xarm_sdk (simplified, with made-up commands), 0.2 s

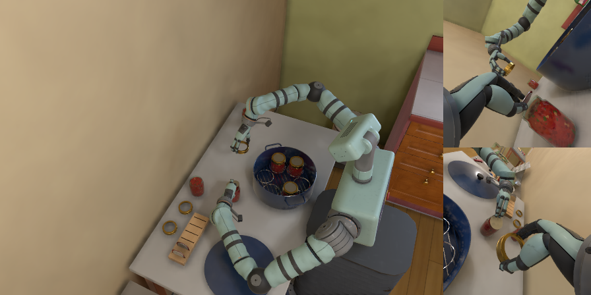R 562 -72 1053, 0 0 -100, 37 93 0, 58, tips 13 5 105, 17 75 106, 3 75 105. L 535 83 954, 23 -64 -73, -9 74 -67, 7, tips 12 -28 104, 17 -47 107, 3 -47 105. Base. Camera 105 937 2345, 32 -57 -76, -90 -44 -4
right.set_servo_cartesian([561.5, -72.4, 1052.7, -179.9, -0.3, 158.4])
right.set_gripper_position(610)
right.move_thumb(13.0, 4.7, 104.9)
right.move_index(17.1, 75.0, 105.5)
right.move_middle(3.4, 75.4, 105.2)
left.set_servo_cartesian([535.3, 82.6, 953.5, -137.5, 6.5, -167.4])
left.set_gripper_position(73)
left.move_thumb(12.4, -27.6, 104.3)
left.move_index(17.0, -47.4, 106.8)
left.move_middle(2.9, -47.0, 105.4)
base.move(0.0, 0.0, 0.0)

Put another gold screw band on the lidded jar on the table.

right.set_servo_cartesian([556.6, -27.3, 1035.1, -179.9, -0.3, 174.9])
right.set_gripper_position(457)
right.move_thumb(14.1, 29.1, 102.0)
right.move_index(16.3, 58.9, 104.6)
right.move_middle(3.3, 66.3, 104.3)
left.set_servo_cartesian([533.5, 86.5, 954.2, -141.8, 5.8, -167.9])
left.set_gripper_position(358)
left.move_thumb(12.4, -13.6, 104.3)
left.move_index(17.0, -63.4, 105.8)
left.move_middle(2.9, -61.9, 105.4)
base.move(0.0, 0.1, 0.0)
